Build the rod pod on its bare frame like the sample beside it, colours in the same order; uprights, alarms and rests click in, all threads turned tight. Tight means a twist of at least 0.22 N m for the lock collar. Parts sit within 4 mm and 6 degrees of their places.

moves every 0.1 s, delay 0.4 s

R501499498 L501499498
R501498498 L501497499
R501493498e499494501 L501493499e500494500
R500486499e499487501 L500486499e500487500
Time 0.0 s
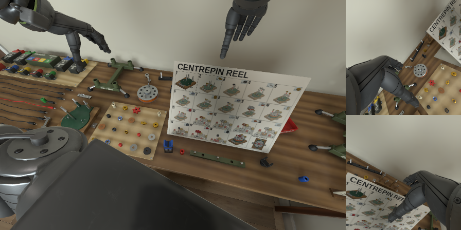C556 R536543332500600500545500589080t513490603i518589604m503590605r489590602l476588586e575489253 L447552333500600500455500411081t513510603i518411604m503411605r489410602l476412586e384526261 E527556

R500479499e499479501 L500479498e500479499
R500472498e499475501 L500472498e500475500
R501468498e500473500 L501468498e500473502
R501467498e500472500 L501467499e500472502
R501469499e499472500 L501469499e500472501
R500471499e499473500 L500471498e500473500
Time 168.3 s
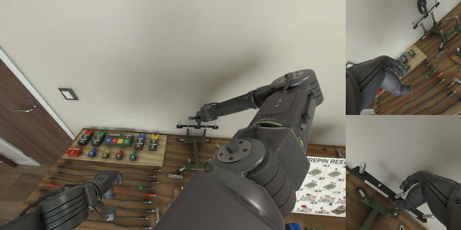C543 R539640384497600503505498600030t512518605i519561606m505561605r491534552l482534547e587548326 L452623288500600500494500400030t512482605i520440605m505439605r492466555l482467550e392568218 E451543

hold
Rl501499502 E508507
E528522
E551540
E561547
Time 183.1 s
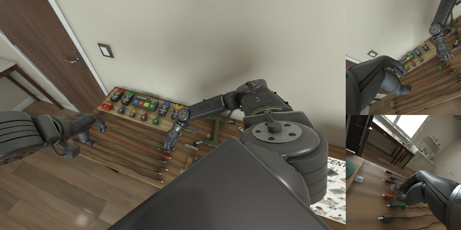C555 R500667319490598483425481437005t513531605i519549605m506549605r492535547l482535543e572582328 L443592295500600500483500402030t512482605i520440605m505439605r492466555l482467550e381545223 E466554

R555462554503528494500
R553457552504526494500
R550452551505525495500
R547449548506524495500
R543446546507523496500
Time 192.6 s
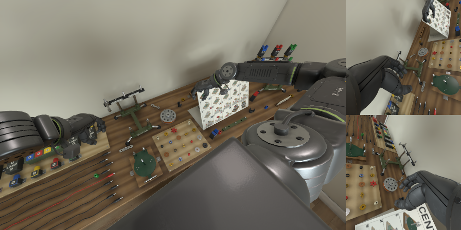C555 R535623365498600499405498532029t512518605i520560605m505560605r491534555l482533550e602551313 L442592296500600499483499402030t512482605i520440605m505439605r492466555l482467550e380545220 E466554

B490504442
B491503449
B492503456
B493502464
B495502472
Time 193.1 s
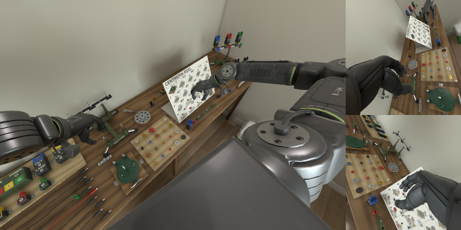C555 R535623365498600499405498532029t512518605i520560605m505560605r491534555l482533550e603551313 L442592296500600499483499402030t512482605i520440605m505439605r492466555l482467550e380545221 E466554

B497501481
B498501489
hold
hold
hold
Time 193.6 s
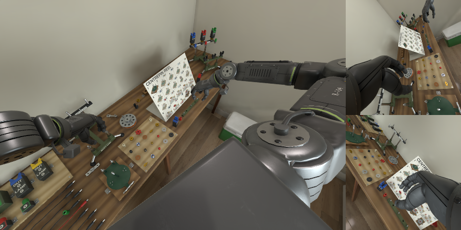C555 R535623365498600499405498532029t512518605i520560605m505560605r491534555l482533550e604551311 L442592296500600499483499402030t512482605i520440605m505439605r492466555l482467550e380545223 E466554

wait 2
R500502498e499504501 L500503498e500504500
R500509498e499511501 L500510498e500510500
R499518499e499520501 L499518498e500519500
R499526499e499526502 L499526499e500526500
R500532499e498529502 L499532499e500531501
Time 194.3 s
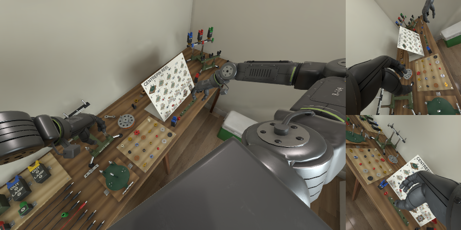C555 R535623365498600499405498532029t512518605i520560605m505560605r491534555l482533550e605551310 L442592296500600499483499402030t512482605i520440605m505439605r492466555l482467550e381545223 E466554

R500532499e498529502 L500533499e500531501
R500530498e499528501 L500530498e500529501
R500525498e500527501 L500526498e500526500
R500525498e500527500 L500525498e500526500
R500525498e500527501 L500526498e500527500
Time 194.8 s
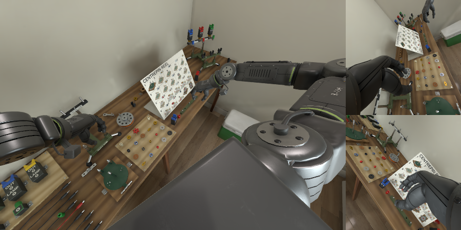C555 R535624365498600499405498532029t512518605i520560605m505560605r491534555l482533550e605551310 L442593296500600499483499402030t512482605i520440605m505439605r492466555l482467550e381545223 E466554

R500526499e499527501 L500526498e500527500
R500525499e499527501 L500526498e500527500
R500523499e500527500 L500524499e500526500
R500519499e501527499 L500520499e500524500
R500512498 L500513499
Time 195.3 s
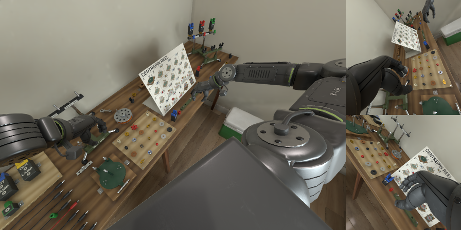C555 R535625365498600499405498532029t512518605i520560605m505560605r491534555l482533550e605551311 L442594296500600499483499402030t512482605i520440605m505439605r492466555l482467550e381546224 E466554

hold
L499501498
hold
hold
R499500499
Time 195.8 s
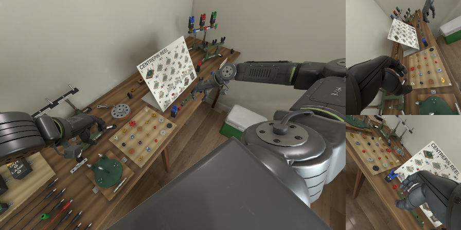C555 R535623365498600499405499532029t512518605i520560605m505560605r491534555l482533550e605551310 L443592296500600499483499402030t512482605i520440605m505439605r492466555l482467550e381545223 E466554

hold
L496500496500499500500
L482500490500497500500
L464500481500495500500
L445499472500492500500
L432499465500491500500
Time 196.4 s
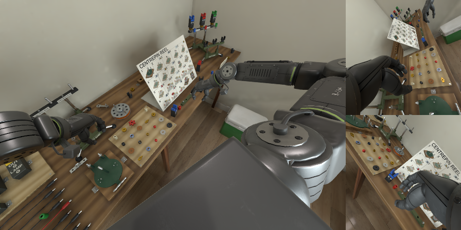C555 R535623365498600499405498532029t512518605i520560605m505560605r491534555l482533550e605551310 L442592296500600499483499402030t512482605i520440605m505439605r492466555l482467550e381545223 E466554

L425499462500490500500
L423500462500489500500
L423500462500489500500
L426500463500489501500
L434500467500490501500
